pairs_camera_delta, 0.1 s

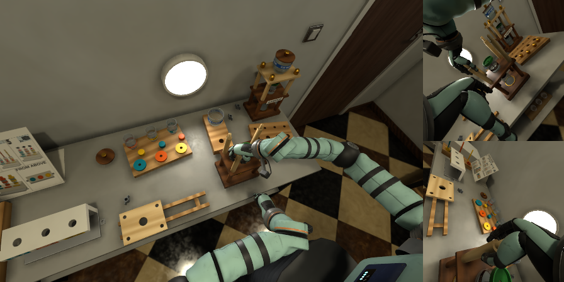R 99 70 748, -7 49 87, -87 -45 19, 21, tips 12 21 104, 20 54 105, 5 55 105. L 167 230 682, -7 49 87, 26 85 -46, 60, tips 13 11 103, 13 -87 105, 5 -37 63. Base. Camera 965, 7 -49 -87

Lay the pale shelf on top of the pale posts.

R: position x=+0 y=+0 z=+0 grip=+16 thumb thumb_x=+1 thumb_y=-7 thumb_z=+0 index index_x=+0 index_y=+10 index_z=+0 middle middle_x=+0 middle_y=+9 middle_z=+0 | L: position x=+0 y=+0 z=+0 rotation rx=+0.0 ry=-0.1 rz=+0.0 grip=+1 thumb thumb_x=+0 thumb_y=+0 thumb_z=+0 index index_x=+0 index_y=-2 index_z=-1 middle middle_x=+0 middle_y=+0 middle_z=+0 | base forward=+0 left=+0 turn_left=+0.0
